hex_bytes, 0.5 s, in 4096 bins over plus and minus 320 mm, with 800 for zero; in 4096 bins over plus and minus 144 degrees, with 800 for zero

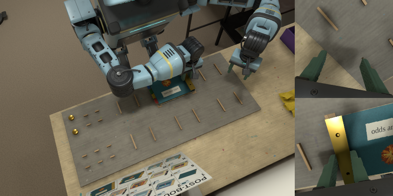R 147 899 566, 0 100 0, -92 0 -39, 25. L 367 845 542, 0 100 0, -86 0 52, 64. Base. Camera 954, -4 89 45, 100 4 0

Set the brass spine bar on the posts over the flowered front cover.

7FD7FF81F800800800FFF8008008008008008006B6800800800
